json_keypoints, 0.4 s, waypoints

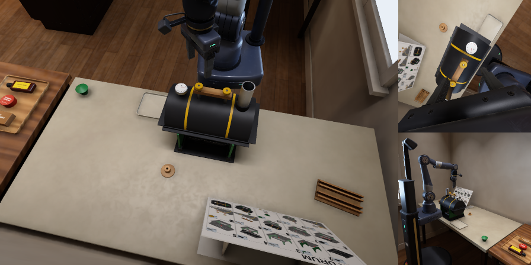R 350 -97 1153, 0 0 -100, -82 -57 -1, 76. Base. Camera 824 -89 1630, -47 0 -88, -3 100 1
{"arm": {"points": [349.2, -97.2, 1273.5, 389.1, -69.3, 1153.7, 310.4, -124.0, 1153.2]}, "base": [0.0, 0.0, 0.000]}

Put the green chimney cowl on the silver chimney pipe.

{"arm": {"points": [307.2, -231.5, 1235.7, 346.6, -204.5, 1115.7, 267.9, -259.2, 1115.8]}}
